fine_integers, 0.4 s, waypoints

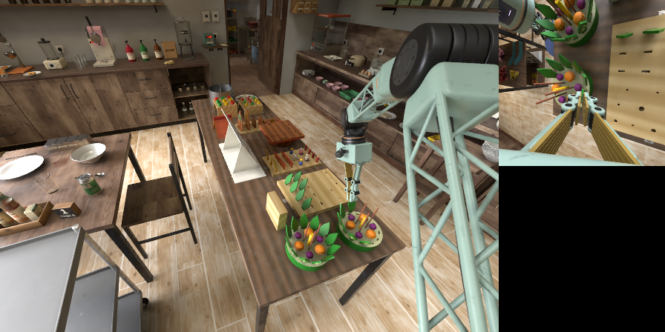R 804 253 108, -29 -34 -90, 58 68 -44, 4. Base. Camera 48 260 788, 62 45 -64, 59 -80 0
80411,25295,10760,-10093,-27347,6401,418,0,0,0

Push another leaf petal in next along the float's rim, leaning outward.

80327,25238,9627,-10095,-27344,6401,562,-7,12,-2
